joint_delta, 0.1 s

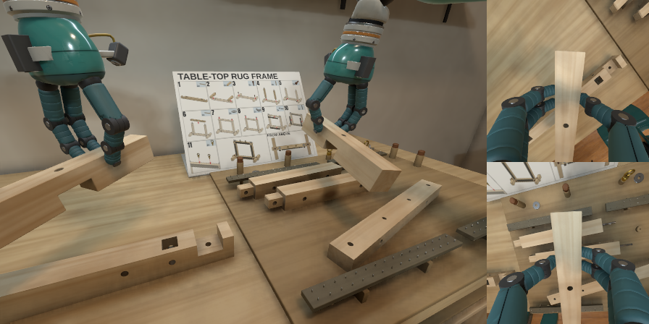R joints 79 63 -55 81 86 -85 123, 580 -284 159, 15 11 -98, 2 -99 -11, 29, tips 0 -22 144, 12 24 146, -12 24 146. L joints 119 51 -108 96 112 -61 112, 499 107 162, 5 -7 -100, -60 -80 2, 29, tips 0 23 145, 12 -23 146, -12 -23 146. Torso joints 470. Base. Head -13 22. Camera 198 -20 257, 90 -20 -38, -22 -98 0

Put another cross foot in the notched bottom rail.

R499501501500502500499485t500541475i500462480m500462480 L501498500499501498501485t500458474i500539480m500539479 B496529520
